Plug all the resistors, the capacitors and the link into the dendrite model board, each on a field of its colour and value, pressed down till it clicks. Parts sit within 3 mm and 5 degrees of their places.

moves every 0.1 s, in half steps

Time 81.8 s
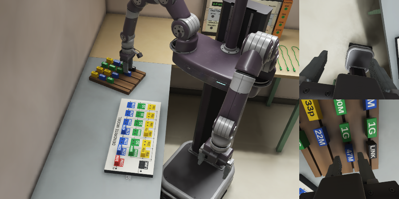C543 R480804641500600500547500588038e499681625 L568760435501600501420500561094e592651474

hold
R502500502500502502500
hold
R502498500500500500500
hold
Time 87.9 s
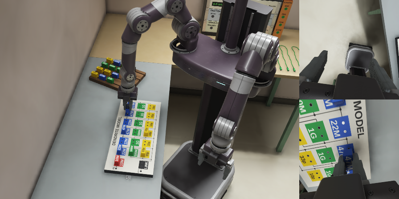C543 R483805561500600500401500511018e495679565 L568760434501600501420500561094e592651474

R500504504
R500506502
R500508502
R502508502
R502508502e504512504 Le500500500
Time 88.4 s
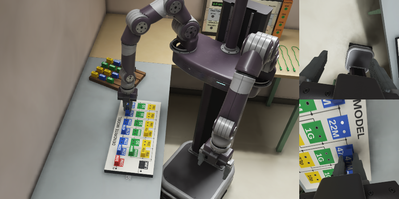C543 R483807561500600500401500511018e495681565 L568760434501600501420500561094e592651474

R502510502e508514503 Le500500500
R502510502e504512502
R502512502e502514502 Le500500500
R502514502
R502514502
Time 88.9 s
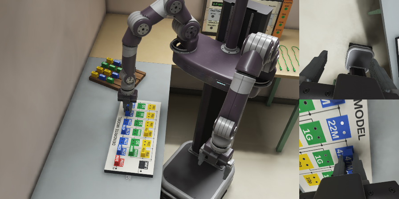C543 R483809561500600500401500511018e496684565 L568760434500600501420500561094e592651474

R502514502
R502518502
R502522502
R502524502
R502524502
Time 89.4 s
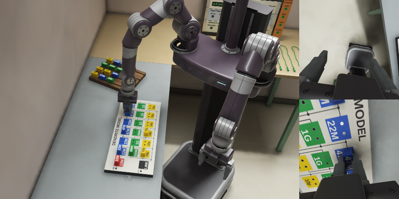C543 R483811561500600500401499511018e496686565 L568760434500600501420500561094e592651474

R502526502
R498500502
R500500502
hold
hold
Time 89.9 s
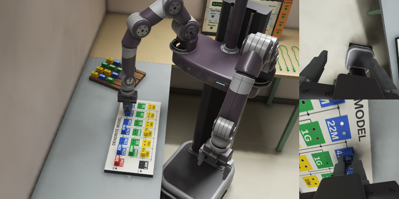C543 R483811561500600500401500511018e496685565 L568760434501600501420500561094e592651474

hold
hold
hold
hold
hold
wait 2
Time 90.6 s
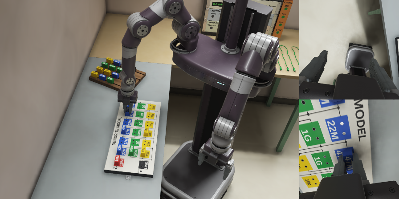C543 R483811561500600500401500511018e495685565 L568760434500600501420500561094e592651474

R500498502500500500520
hold
hold
hold
R502490500500502500500
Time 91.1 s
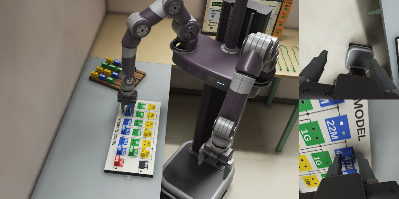C543 R482811561500600500401500511038e495685565 L568760434501600501420500561094e592651474

R502472502498504500500
R503458510498514500500
R505454528500526500500
R504460544500536500500
R503474556500538500500
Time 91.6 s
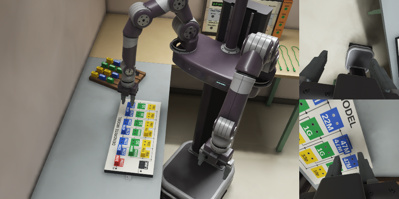C543 R483800568499600499405500532038e497676570 L568760434501600501420500561094e592651474

R504486564500538498500
R504494568502538500500e499494550
R504498568502540500500e507500552 Le500500500
R504500568500540500500
R504500568500538500500
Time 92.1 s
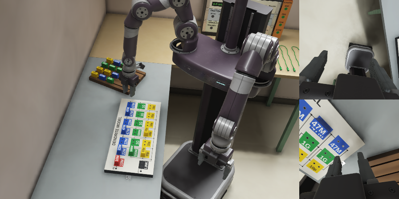C543 R484799585500600499423500564038e498674584 L568760434501600501420500561094e592651474

R504500568502538500500
R504500568502538500500
R504500568500538500500
R504498568500538500500
R504498568502540500500
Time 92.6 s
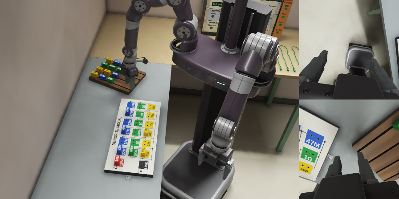C543 R484799603500600499450501587038e499674598 L568760434501600501420500561094e592651474

R504500568502540500500
R504500568502538500500
R504498570502538500500
R506500568500538500500
R504500570500540500500
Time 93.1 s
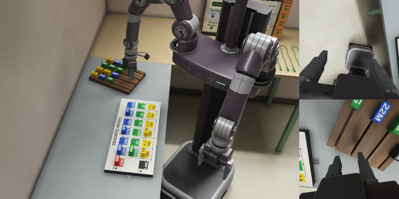C543 R485799621500600499485501599038e501675612 L568760434501600501420500561094e592651474

R504500568502538500500
R504498568502538500500
R504498568502538500500
R504500568502538500500
R504502568502540500500
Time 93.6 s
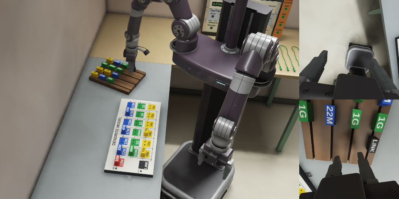C543 R486800640500600500520500598038e504677623 L568760434501600501420500561094e592651474

R504504566500540500500
R504508566500538500500
R503514556502532500500
R501520536502520500500
R502518518502510500500
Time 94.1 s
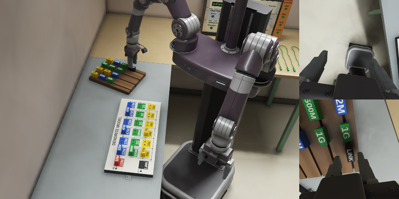C543 R487804653500600499547500588038e506683631 L568760435501600501420500561094e592651474

R503510508
hold
R502498498500500500500
hold
R502498500
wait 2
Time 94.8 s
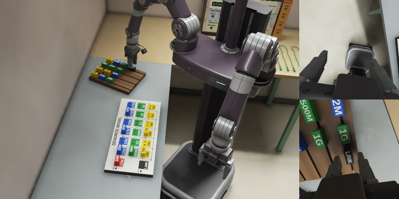C543 R487805654500600500547500588038e506684632 L568760435501600501420500561094e592651474

R504498498
hold
hold
hold
R502514500
R504530498
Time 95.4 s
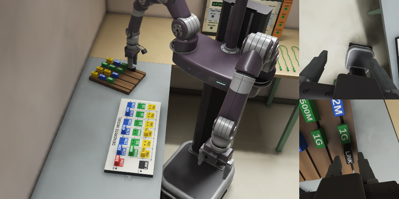C543 R487806654500600500547500588038e506685632 L568760434501600501420500561094e592651474

R504530498
R502522500
hold
hold
hold
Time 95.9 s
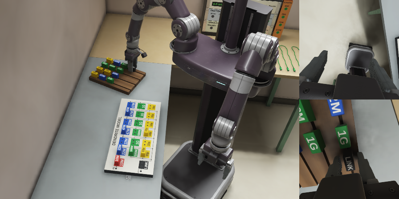C543 R487811653500600500547500588038e505690633 L568760435501600501420500561094e592651474

hold
R502498500500500500462
hold
hold
hold
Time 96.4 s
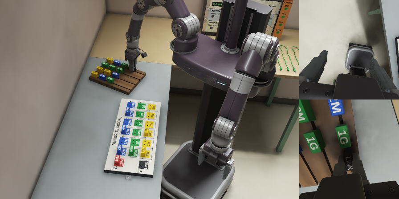C543 R487811653500600500547500588018e505690633 L568760435501600501420500561094e592651474

R502496500
R502478500
R502458496500498500500
R504436482500488500500
R506426461500476500500
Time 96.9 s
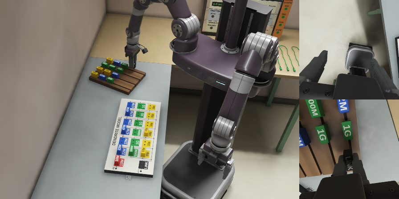C543 R487803652500600500544500590018e506682631 L568760435501600501420500561094e592651474

R508442431498468500500
R509470405498466500500
R512490392498466500500
R512496390498466500500
R512498392498468500500
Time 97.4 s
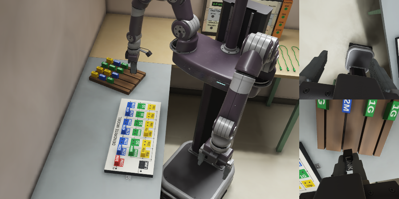C543 R489795625500600501513499599018e505671616 L568760434501600501420500561094e592651474

R512500390498468500500e488492431
R514500388498466500500e497494420
R514498390500466498500e506498415
R512498392500466498500
R510498393498466500500
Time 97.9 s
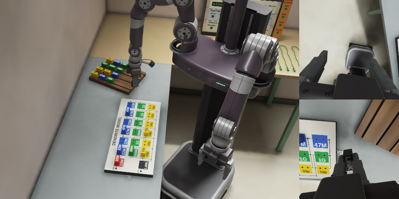C543 R492795595500600501482499598018e503669595 L568760434501600501420500561094e592651474

R512498390498466500500
R512500392498466500500
R510498393500466500500
R510498391500466500500
R508496389500468500500e543506422 Le500498500
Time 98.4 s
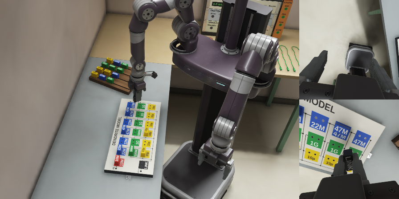C543 R495795569500600500455500589018e501669570 L568760434501600501420500561094e592651474

R506496389500468500500e556508435 Le500498498
R508496391498466500500
R512498390498466500500
R512500390498466500500
R512500390498466498500
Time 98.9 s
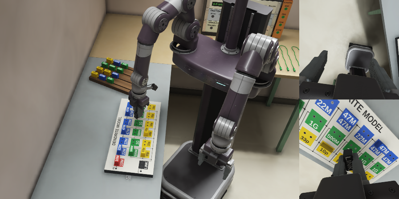C543 R497795536499600501428499569018e512671552 L568760434501600501420500561094e592651474

R512498388498466498500
R512498388498466498500
R512500390498466498500
R510500391498466500500
R510498391498466500500
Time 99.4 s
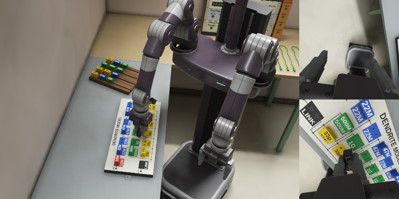C543 R499795507500600501410499544018e518677537 L568760434501600501420500561094e592651474

R512498388498466500500
R512504390498466498500
R510510395498468498500
R510524413496470500500
R508538435496474500500
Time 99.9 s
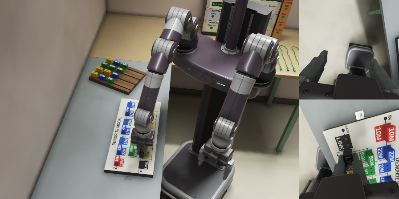C543 R502799480500600501401500516018e521689524 L568760434500600501420500561094e592651474

R505540465498484500500
R501534488498492500500
R500520500
hold
hold
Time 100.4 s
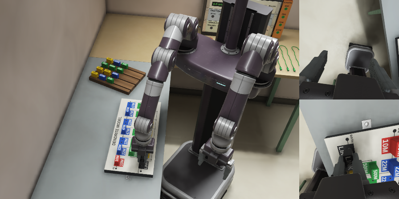C543 R502805477500600500401500511018e521697521 L568760434500600501420500561094e592651474

hold
hold
hold
R498498502
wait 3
R500500504
R498502504
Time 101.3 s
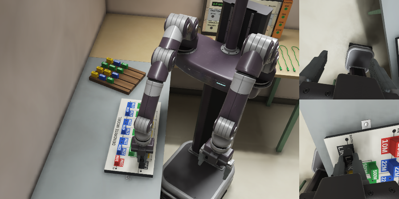C543 R501805477500600500401500511018e521697521 L568760434500600501420500561094e592651474

R498504504
R500506504
R500508502
R500508502
R500508502
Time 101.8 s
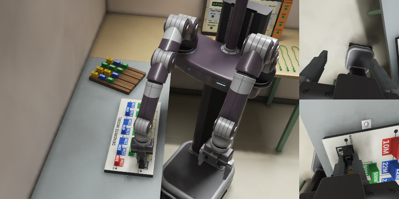C543 R501807478500600500401500511018e521699521 L568760434500600501420500561094e592651474

R500510502
R500510502
R500514504
R500516504
R500516502
